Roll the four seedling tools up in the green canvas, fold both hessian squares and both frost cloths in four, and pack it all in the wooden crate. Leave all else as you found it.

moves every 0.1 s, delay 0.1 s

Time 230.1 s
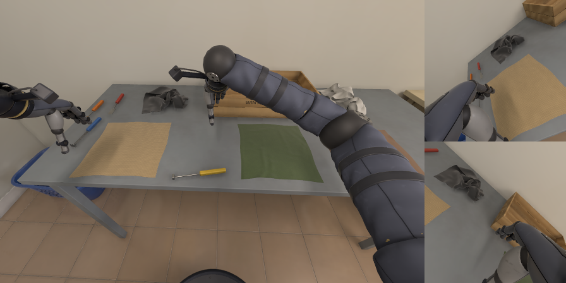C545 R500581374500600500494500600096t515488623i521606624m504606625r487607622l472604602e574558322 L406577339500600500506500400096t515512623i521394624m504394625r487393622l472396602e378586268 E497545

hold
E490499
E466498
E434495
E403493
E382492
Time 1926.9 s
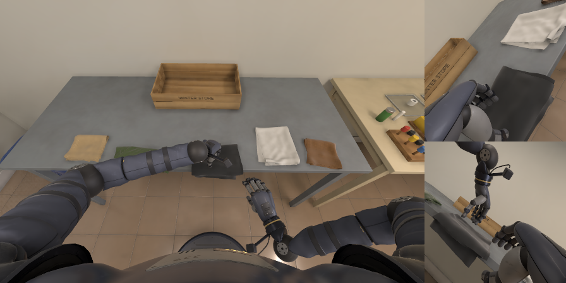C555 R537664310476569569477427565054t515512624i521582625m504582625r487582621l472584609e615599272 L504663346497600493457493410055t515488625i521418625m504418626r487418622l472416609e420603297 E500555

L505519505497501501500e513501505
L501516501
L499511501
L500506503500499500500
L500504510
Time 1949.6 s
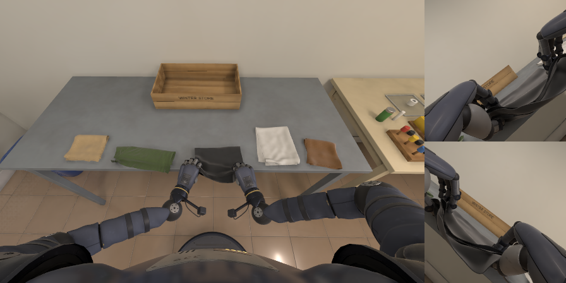C555 R526670336479571567479429568000t515537625i519552626m505551626r488547622l473549609e604603283 L486669337523571567477571433011t515468624i521442626m504440625r487442622l472440609e405619255 E500555

L500502498t500497500i500505500m500504500r500505500l500506500
L499502499t500497500i500506499m500504500r500505500l500506500
Lt500496500i500506499m500504500r500506500l500506500
L500500499t500496500i500505499m500505500r500506500
Lt500495500i500505499m500505500l501503500
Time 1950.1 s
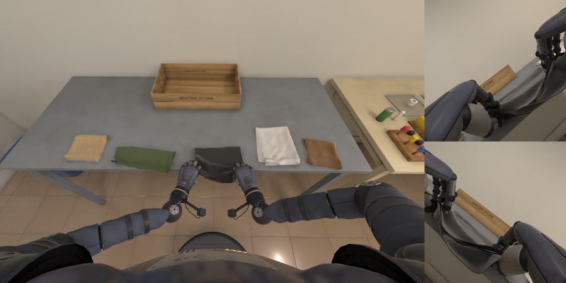C555 R526670336479571567479429568000t515537625i519552626m505551626r488547622l473549609e604603283 L486670336523570567477571433002t515464624i521448625m504446625r487449622l472448610e405619255 E500555

L500500500t500493500m500505500
Lt500496499i499502499m500501499
Lt501487496i499508497m501504498
Lt502479492i498512495m501507497
Lt502473490i498513495m501508497
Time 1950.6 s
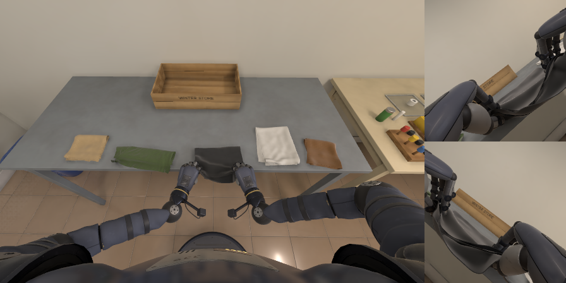C555 R526670336479571567479429568000t515537625i519552626m505551626r488547622l473549609e604603283 L486670336523571567477571433000t515465626i521451625m504449626r487453622l473451610e405619255 E500555

hold
Lt503474490
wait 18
R500499501 L500499500
R501495503499500500500 L500495503499500500500
R501489505 L500490505498500500500
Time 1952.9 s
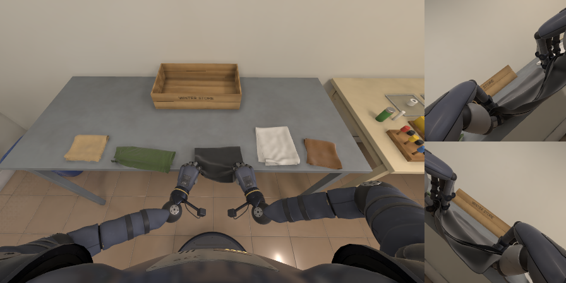C555 R526669336479571567479430568000t515537625i519552626m505551626r488547622l473549609e604603283 L486669336523571567477571433000t514464625i518450625m504450626r487453622l473451610e404619255 E500555

R501484508498500500500 L500484508498500501500e494495507
R502480511497500499500 L500479512498500501500
R503477513497500499500e510482509 L500477514497500501500
R501476514497500499500 L500476514496500501500
R501476516496500499500 L500476516497500501500
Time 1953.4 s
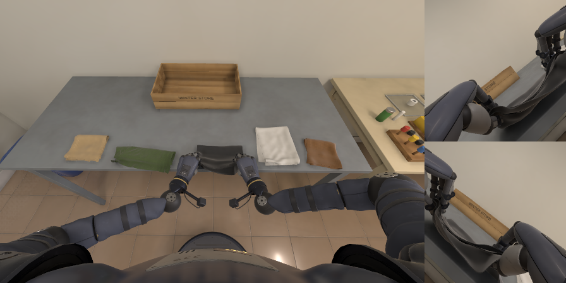C555 R527659341480574564478433571000t515537625i519552626m505551626r488547622l473549609e608596286 L486659342522574563476567429000t514464625i518450625m504450626r487453622l473451610e402616258 E500555

R500475518496500499500 L500475518497500501500
R500474520496500499500 L499474519496500502500
R500474520496500499500e505480511 L499474520496500502500
R500474519496500499500e504479511 L499474519496500501500
R500474519496500498500e504480510 L499474519496500501500
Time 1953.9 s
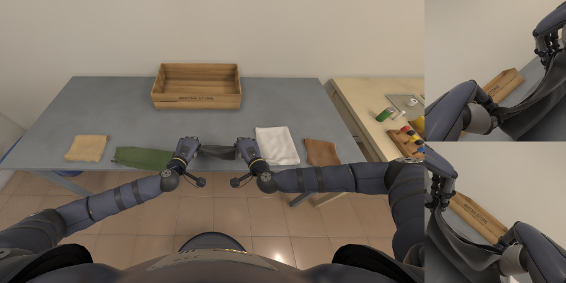C555 R527644353482580557477440576000t515537625i519552626m505551626r488547622l473549609e612584292 L486644353520580557475560424000t514464625i518450625m504450626r487453622l473451610e399610270 E500555

R500473518496500498500e503480510 L500473518496500502500
R500473517496500499500e503479509 L500472517496500502500
R501472517496500499500e503477509 L500472517496500501500
R501472516496500499500 L500472516495500501500
R500472514496500499500 L500472514495500502500e499480523
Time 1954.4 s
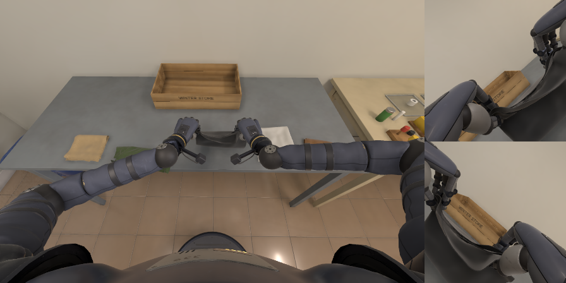C555 R527629362484585551475447581000t515537625i519552626m505551626r488547622l473549609e614572297 L486629363517585550473553420000t514464625i518450625m504450626r487453622l473451610e398601283 E500555

R499471512496500498500 L499471512497500502500e499480521
R499470510497500499500 L499470509497500501500e498482517
R499470507497500499500 L499470507e499483515
R499472505 L499472506498500501500
R499475504499500499500 L499475504
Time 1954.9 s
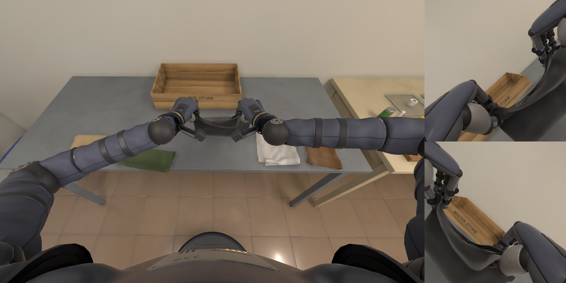C555 R527614367486588546474452584000t515537625i519552626m505551626r488547622l473549609e614562300 L486614367516587546472548417000t514464625i518450625m504450626r487453622l473451610e397593291 E500555

R500480503499500500500 L500479502499500500500
R500485501499500500500 L499485501
R500492500 L499493501
hold
L500500500
